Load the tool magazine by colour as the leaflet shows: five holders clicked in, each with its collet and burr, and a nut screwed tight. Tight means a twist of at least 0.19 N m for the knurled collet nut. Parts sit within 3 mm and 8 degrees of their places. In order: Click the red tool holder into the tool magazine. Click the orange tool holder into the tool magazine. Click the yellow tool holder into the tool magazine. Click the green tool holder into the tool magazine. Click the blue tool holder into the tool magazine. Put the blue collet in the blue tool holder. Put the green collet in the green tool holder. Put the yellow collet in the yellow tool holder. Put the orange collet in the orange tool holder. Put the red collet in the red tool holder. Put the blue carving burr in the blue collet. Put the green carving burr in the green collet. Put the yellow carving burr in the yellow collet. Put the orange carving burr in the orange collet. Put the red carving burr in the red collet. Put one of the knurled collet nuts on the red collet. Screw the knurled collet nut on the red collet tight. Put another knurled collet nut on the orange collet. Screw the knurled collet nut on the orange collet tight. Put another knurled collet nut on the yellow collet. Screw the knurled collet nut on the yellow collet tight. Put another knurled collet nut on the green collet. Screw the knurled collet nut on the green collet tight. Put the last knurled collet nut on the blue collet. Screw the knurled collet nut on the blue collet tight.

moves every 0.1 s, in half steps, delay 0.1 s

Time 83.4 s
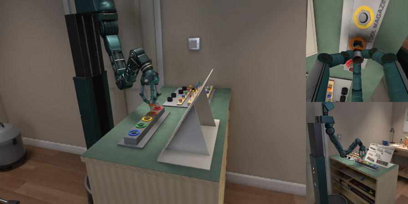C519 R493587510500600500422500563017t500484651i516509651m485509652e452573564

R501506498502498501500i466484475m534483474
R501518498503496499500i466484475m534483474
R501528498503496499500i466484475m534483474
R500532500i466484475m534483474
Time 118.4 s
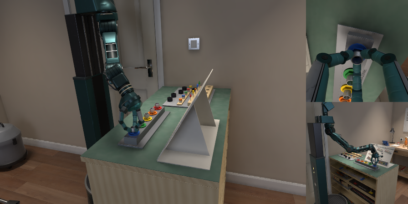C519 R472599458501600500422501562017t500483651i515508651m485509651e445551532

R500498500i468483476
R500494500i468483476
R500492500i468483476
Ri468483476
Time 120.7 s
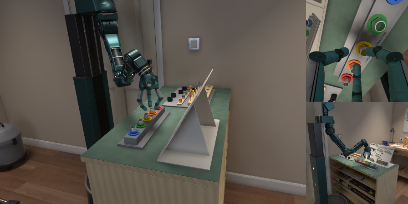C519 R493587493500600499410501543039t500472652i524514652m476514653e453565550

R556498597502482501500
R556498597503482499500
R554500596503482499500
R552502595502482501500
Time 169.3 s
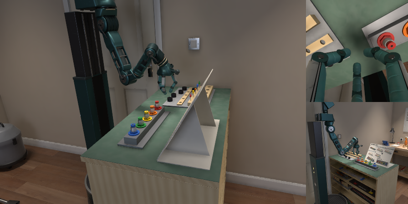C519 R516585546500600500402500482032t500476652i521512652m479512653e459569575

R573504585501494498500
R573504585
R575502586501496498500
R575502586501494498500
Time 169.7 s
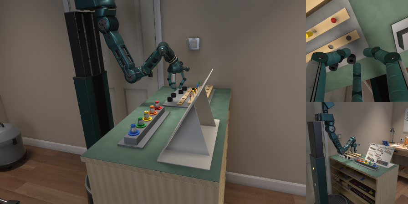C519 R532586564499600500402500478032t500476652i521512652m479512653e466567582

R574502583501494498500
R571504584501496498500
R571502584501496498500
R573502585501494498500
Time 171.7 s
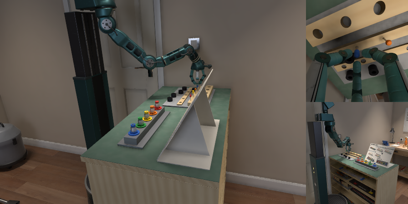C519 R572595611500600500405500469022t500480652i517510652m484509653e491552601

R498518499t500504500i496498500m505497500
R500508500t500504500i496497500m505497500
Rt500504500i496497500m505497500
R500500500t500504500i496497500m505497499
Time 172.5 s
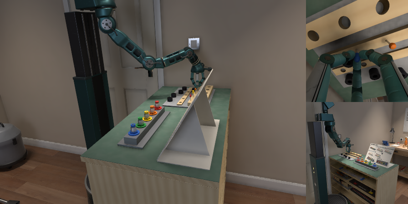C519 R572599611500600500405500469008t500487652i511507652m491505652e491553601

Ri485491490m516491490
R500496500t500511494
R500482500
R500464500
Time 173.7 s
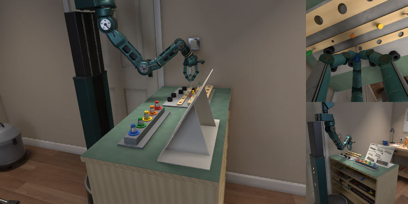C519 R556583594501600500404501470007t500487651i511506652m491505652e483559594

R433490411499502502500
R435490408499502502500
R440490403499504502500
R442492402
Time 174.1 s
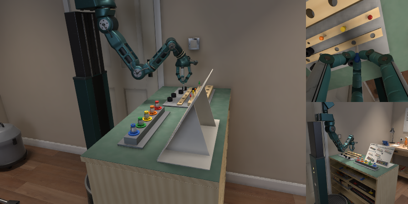C519 R542581575501600500404501472007t500487651i511506652m491505652e475563586

R445494401
R447494402499502502500
R449494401
R449494401500502500500
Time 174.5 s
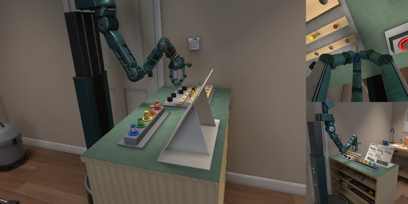C519 R530579554500600500404500474007t500487651i511506652m491505652e470564576

R449494401500502500500
R449494401499504502500
R447496402
R447496402500502500500
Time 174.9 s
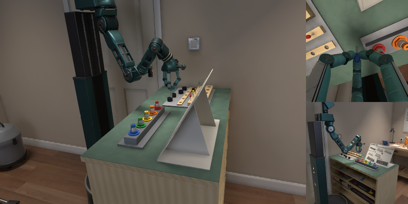C519 R519578533500600500403500476007t500487651i511506652m491505652e465563566

R446494404500502500500
R446494404500504500500
R444494403
R444494403499502502500
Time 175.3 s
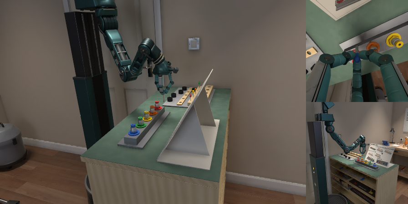C519 R507577513500600501403501478007t500487651i511506652m491505652e461559555

R443492405
R443492405497502501500
R443490405
R442490407498502499500
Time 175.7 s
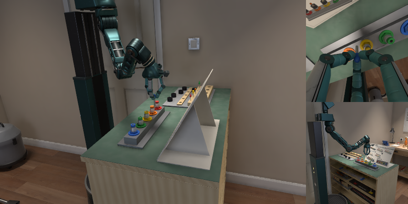C519 R495576492500600500402500479007t500487651i511506652m491505652e456552542

R440492406
R440494407500502500500
R441498410
R443502414
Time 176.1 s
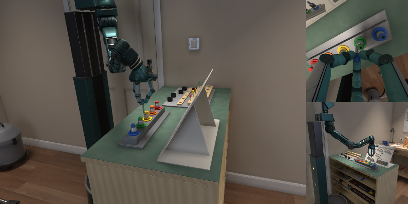C519 R482575472500600501402500480007t500487651i511506652m491505652e450541530

R452504429
R464504445
R481502471
R494500490
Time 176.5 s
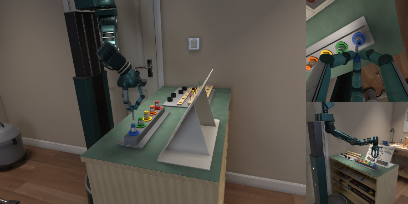C519 R473575458500600501402500480007t500487651i511506652m491505652e445526520

hold
hold
hold
hold
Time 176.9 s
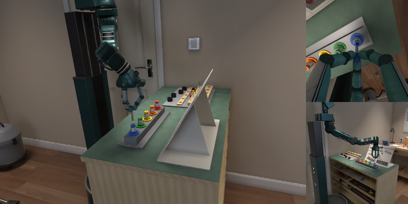C519 R472576458500600500402500480007t500487651i511506652m491505652e445524519

R500508500
R500516500497500501500
R500520500i485490490m515491490
R502518501
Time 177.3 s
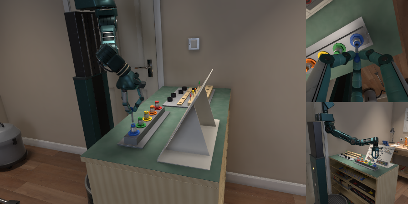C519 R472578458500600499402500480007t500487651i511506652m491505652e445525519

R499516502
R499516502
R500518500
R500522500i485490490m514491491
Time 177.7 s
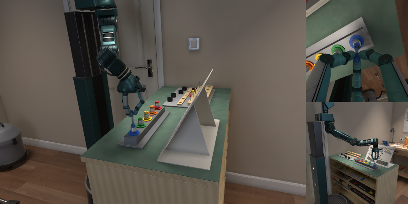C519 R472581458500600499402499480007t500487651i511506652m491505652e445526520

R500522500i485490490m514491491
R500522500i485490490m514491491
R500520500i485490490m514491491
R500516500i485490490m514491491
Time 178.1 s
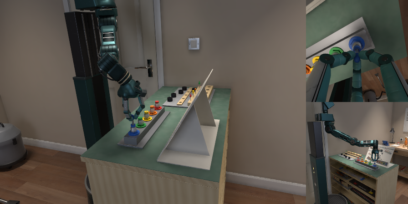C519 R472586458500600499402499480007t500487651i511506652m491505652e445526520

R500510500i485490490m514491491
Ri485490490m514491491
Ri485490490m514491491
Ri485490490m514491491
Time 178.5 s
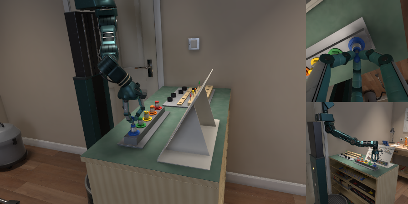C519 R472588458500600499402499480007t500487651i511506652m491505652e445525520

Rt500509496i489492493m511493493
R502500501t500503499i496497498m504497498
R502498501t500499500i501500500m499500500
R500496500t500499500
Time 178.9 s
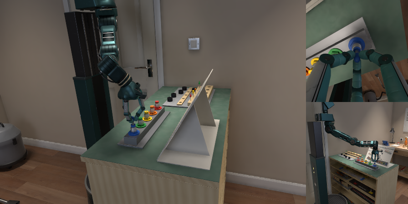C519 R472588458500600499402499480009t500487652i512507652m490506652e445526520

R500490500t500498500i501501500m499501500
R500472500t500498499i502501499m498501499
R503454504t500494500i505503500m494504500
R513450519t500492500i507504500m490506500
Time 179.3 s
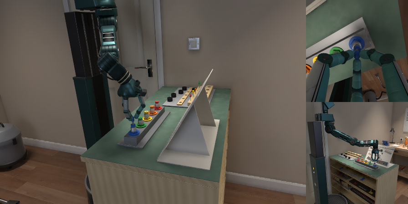C519 R472584458500600499402500480014t500484652i514508652m488507652e445526520

R526460539502498501500
R541474563i504502500
R555484581500498500500
R560496593500498500500
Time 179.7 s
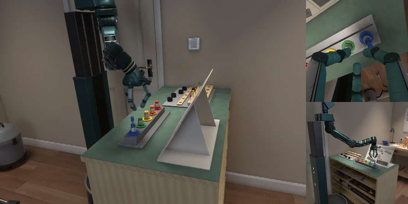C519 R479576467500600499402499479031t500476652i520512652m479512652e447534525

R561500595502498501500
R561504595502496501500
R562506593
R562508593503498499500
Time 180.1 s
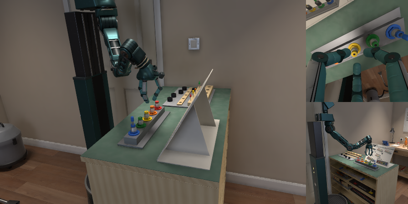C519 R492576487499600499403499477031t500476652i521512652m479512652e454548537

R560506594503498499500
R560508594503496499500
R560508594
R560508594500496500500
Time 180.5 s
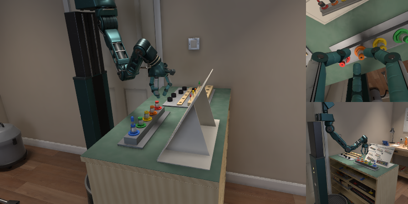C519 R505578507500600500403500475031t500476652i521512652m479512652e459556549

R560508594500496500500
R559510596
R557510595501496498500
R557508595
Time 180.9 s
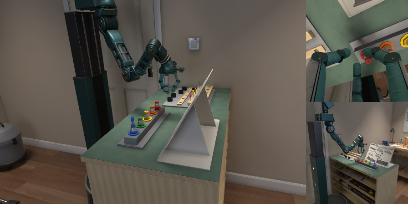C519 R518580528500600499404499473031t500476652i521512652m479512652e464561560

R557506595500496500500
R557508595502496501500
R560508594
R560508594501498498500
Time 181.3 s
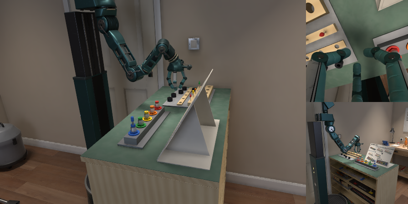C519 R530581548499600500405499470031t500476652i521512652m479512652e469563571

R557506595501496498500
R557506595
R559506596500496500500
R559508596500496500500
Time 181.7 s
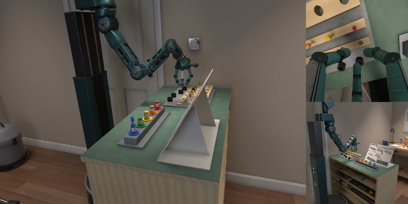C519 R542583568499600500405499468031t500476652i521512652m479512652e474563580

R557508595501496498500
R557506595501496498500
R557506595
R557506595501496498500
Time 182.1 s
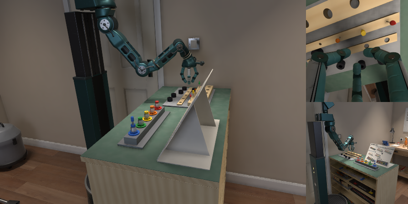C519 R555584588499600500406499465031t500476652i521512652m479512652e481560589

R557508595501496498500
R557508595501496498500
R557508595
R556508593501496498500
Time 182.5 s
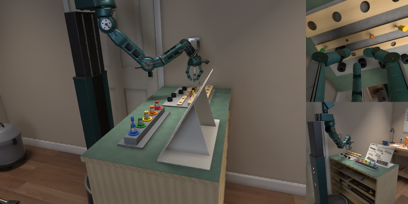C519 R567586609499600500407499463031t500476652i521512652m479512652e489554598

R554508587
R545508574501498498500
R534506556
R519502531501498498500
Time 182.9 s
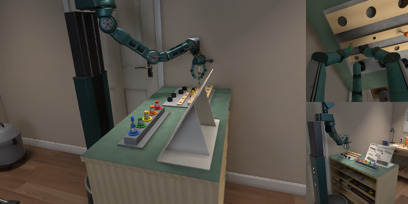C519 R578588626499600500408499461031t500476652i521512652m479512652e497544607

hold
hold
hold
hold
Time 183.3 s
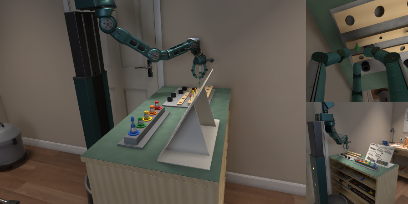C519 R579588628500600500408500460031t500476652i521512652m479512652e499542609

hold
R500502500
hold
hold
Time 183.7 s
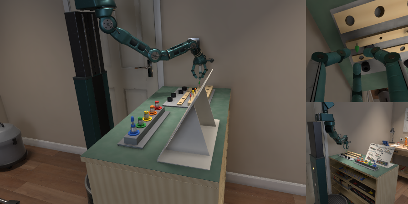C519 R579588628500600500408500460031t500476652i521512652m479512652e499542609

hold
R500520500t500503500i496498500m504498500
R500540500
R497548501t500503500m504498500
R500542500t500503501i496498500m504498500
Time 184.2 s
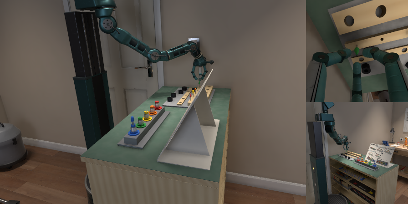C519 R579592628500600500408500460026t500479652i518511652m481511652e499543609

R500532500t500503501i496498500m504498500
R500520500t500504500i496498500m504498500
Rt500505500i496498500m504497500
Rt500505500i496498500m504497500
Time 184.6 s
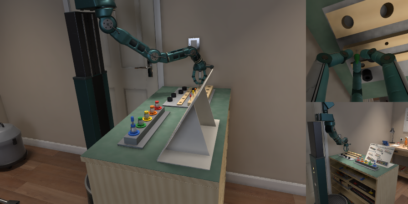C519 R579599628500600500408500460017t500482653i514508652m485508652e498543609

R500500500t500505500i496498500m504497500
Rt500505500i496498500m505497500
Rt500503499i496498498m504498498
Rt500507495i490494493m510494493
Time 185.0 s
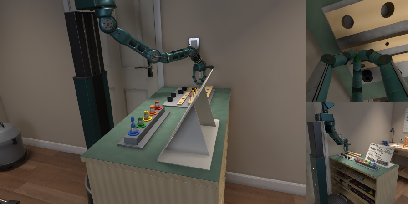C519 R579600629500600500408500460009t500487653i512507653m489506654e498543609

Rt500512493i484491490m516491489
Rt500513493i484491490m516491489
R500496500m515491490
R500482500
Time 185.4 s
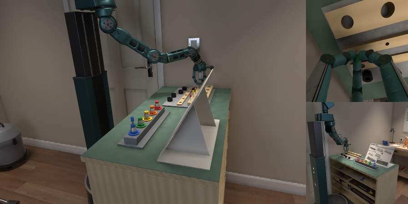C519 R579600628500600500408500460007t500488652i510506652m490506652e498543609

R498466499
R496456494
R490454484500502500500
R476456458
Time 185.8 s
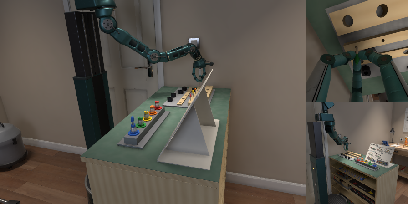C519 R579593628500600500408500460007t500488652i510506652m490506652e498544609

R459462432499504502500
R449472416499504502500
R444480407500506500500
R441486404
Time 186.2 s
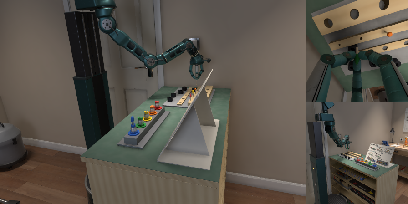C519 R570585613501600500407501463007t500488652i510506652m490506652e493550603

R441488404499504502500
R441490404498504504500
R441492404499506502500
R441494404
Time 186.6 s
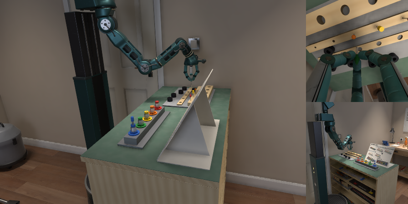C519 R557583593501600500406501466007t500488652i510506652m490506652e484558593

R441494404499504502500
R441492404499506502500
R441494404
R441494404501504503500
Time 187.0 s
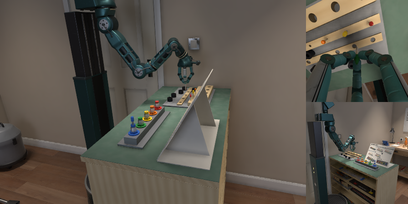C519 R545581573501600500405501470007t500488652i510506652m490506652e477562585

R441494404499504502500
R443494405499506502500
R442496407
R442496407499504502500
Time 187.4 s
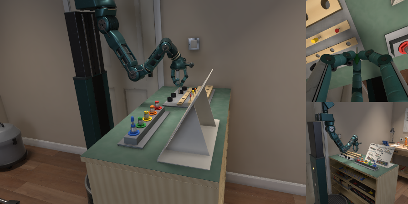C519 R532580553500600500404500473007t500488652i510506652m490506652e471563575

R441494404499506502500
R443494405
R442494407500504500500
R440494406500504500500
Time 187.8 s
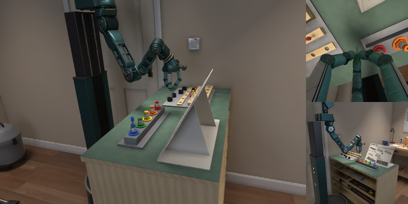C519 R520579533500600500403500476007t500488652i510506652m490506652e466562566

R440494406500506500500
R440492406
R440490407499504502500
R440490407499504502500
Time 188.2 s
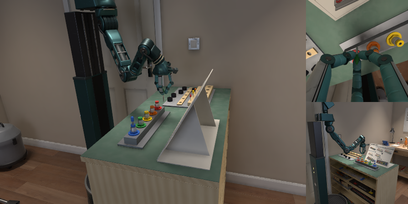C519 R507578513501600500402501479007t500488652i510506652m490506652e461559555

R440492407497504501500
R437494408498504499500
R436494410500504500500
R434498414
